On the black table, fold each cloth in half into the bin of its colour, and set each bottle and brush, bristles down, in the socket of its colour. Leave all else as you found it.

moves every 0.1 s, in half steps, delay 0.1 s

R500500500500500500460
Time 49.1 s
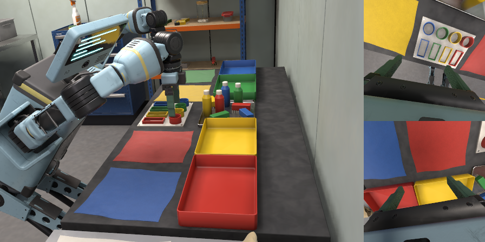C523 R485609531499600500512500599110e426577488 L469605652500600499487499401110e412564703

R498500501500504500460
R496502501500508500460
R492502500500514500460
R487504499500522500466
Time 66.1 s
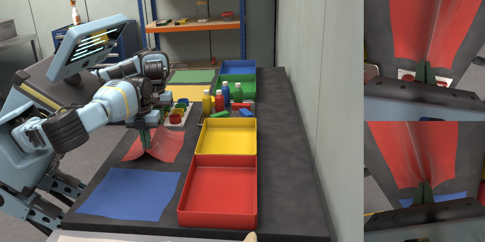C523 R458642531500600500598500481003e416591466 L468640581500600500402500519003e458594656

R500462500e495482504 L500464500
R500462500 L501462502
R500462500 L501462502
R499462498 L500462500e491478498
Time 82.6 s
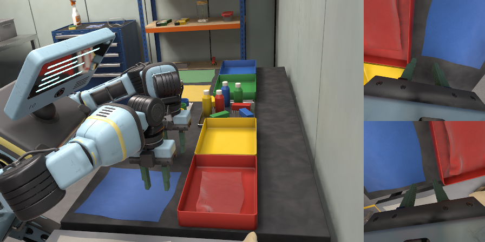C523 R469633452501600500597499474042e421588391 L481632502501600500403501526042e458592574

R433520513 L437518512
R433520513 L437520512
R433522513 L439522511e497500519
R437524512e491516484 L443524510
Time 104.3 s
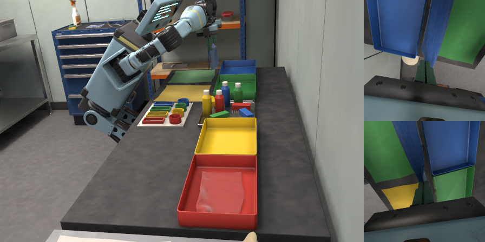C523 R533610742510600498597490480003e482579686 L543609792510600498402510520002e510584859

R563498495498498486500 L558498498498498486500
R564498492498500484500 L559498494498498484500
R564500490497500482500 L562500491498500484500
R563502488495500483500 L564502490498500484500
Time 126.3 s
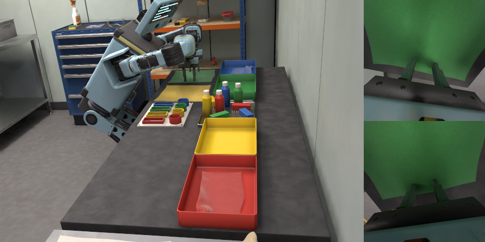C523 R500653750499600500598501482040e483596675 L509652800500600500402500518041e511603876

L502504499500500500497
R504506499499500498497
L504504499500500500497
R504506499501500498497
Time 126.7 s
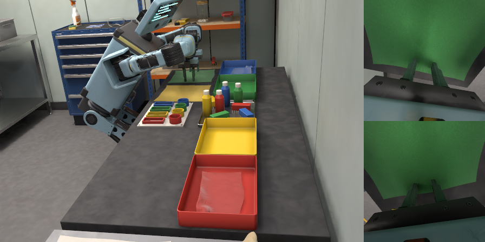C523 R500653750499600500598501482036e483596675 L509652800500600500402500518035e511603876

L502504499500500500497
R506506498499500498497
L502504499500500500497
R506506498499500498497
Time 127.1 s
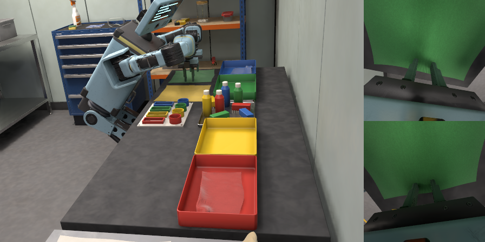C523 R500653750499600500598501482032e483596675 L509652800500600500402500518032e511603876

L502504499500500500497
R504506499499500498497
L502504499500500500497
R504506499499500498497
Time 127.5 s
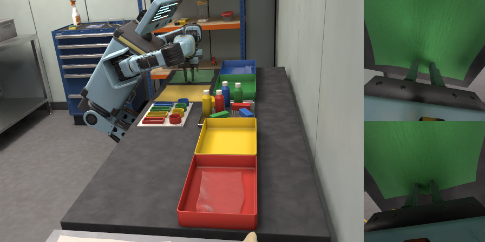C523 R500653750499600500598500482028e483596675 L509652800500600500402500518026e511603876

L502504499500500500497
R504506499499500498497
L502504499500500500497
R504506499500500500497
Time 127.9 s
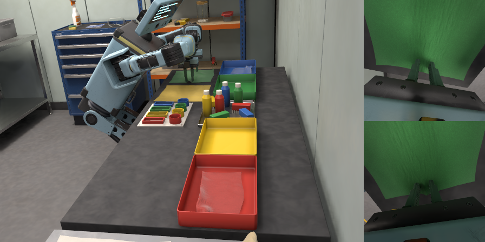C523 R500653750500600500598500482024e483596675 L509652799500600500402500518021e511603876

L502504499500500500497
R504506499499500498497
L500504500500500500497
R504506499500500500497
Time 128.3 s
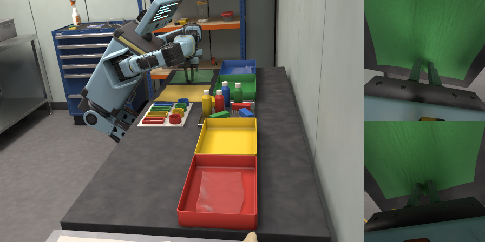C523 R500653750500600500598500482020e483596675 L509652799500600500402500518019e511603876

L502504499500500500497
R502506499499500498497
L502504501500500500497
R502506499500500500497
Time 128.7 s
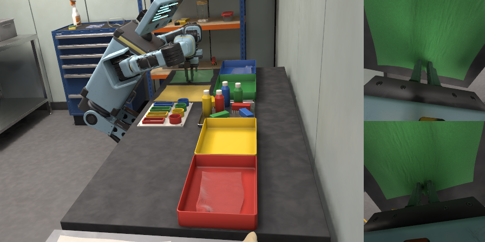C523 R500653750500600500598500482017e483596675 L509652799500600500402500517014e511603876

L500504500500500500497
R502506499500500500497
L500504500500500500497
R500506500500500500497
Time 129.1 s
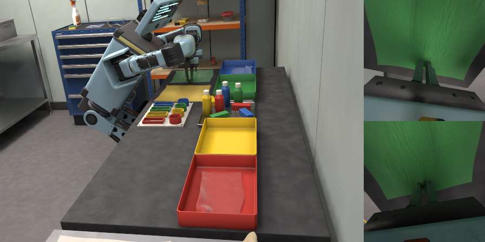C523 R500653750500600500598500482013e483596675 L509652799500600500402500517003e511603876

L502504501500502500497
R499506498500500500497
hold
R499506498499500502497
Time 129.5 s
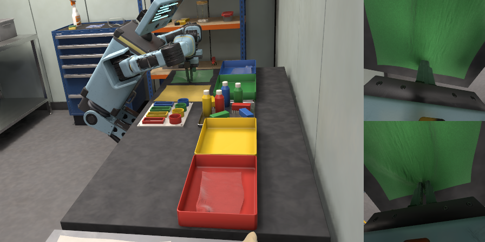C523 R500653750501600500598499482008e483596675 L509652799500600500402500518000e511603876

hold
hold
R499506498500498500500 L502496499
L499488498
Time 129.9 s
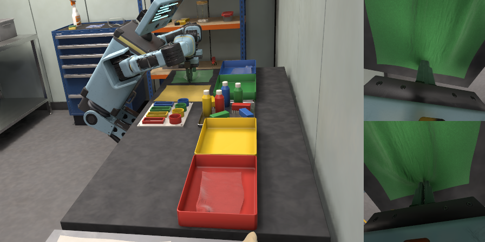C523 R500653750500600500598500482004e483596675 L509652799500600500402500518000e511603876

L499484498
L499482498
hold
hold
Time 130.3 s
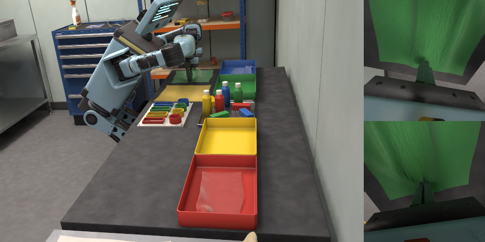C523 R500653750500600500598500482004e483596675 L509649799501600500402501518000e511601875

hold
L499500498501500502540
L499500498501500502540
L500500500500500500540
